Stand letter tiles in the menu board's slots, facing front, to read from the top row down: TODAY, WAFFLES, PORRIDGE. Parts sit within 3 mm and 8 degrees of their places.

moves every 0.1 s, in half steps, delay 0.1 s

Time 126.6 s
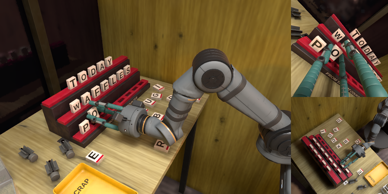C533 R453619414412505547495400501043e540561375

hold
hold
hold
R500506500499500502500
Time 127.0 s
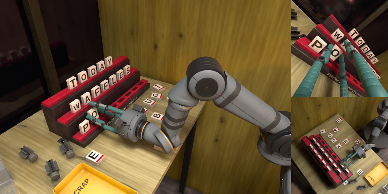C533 R453619414413500550500400500043e538564374

R500512500
R500514500
R501514498
R504522498
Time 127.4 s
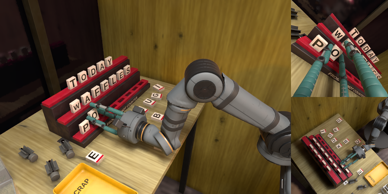C533 R453620414413499550501400500043e536566374

R508516495
hold
hold
hold
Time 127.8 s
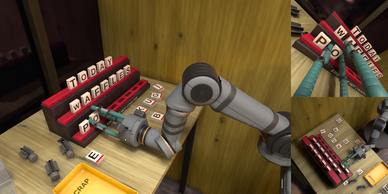C533 R454623413413499550501400500043e535568374

R502504501498500499506
hold
hold
hold
